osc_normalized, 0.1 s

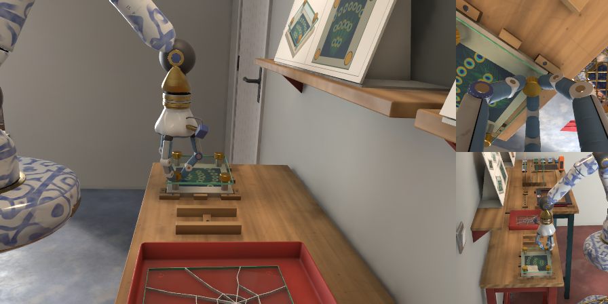R 436 73 52, 0 0 -100, -99 -10 0, 18, tips 0 -17 146, 15 9 146, -14 10 146. Base. Camera 462 -717 342, 11 95 -29, 99 -10 6

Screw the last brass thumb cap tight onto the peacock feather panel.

[0.000, 0.000, 0.000, 0.000, 0.000, 0.000, 0.95, 0.000, -0.064, 0.037, 0.079, 0.035, 0.048, -0.076, 0.044, 0.054, 0.000, 0.000, 0.000]
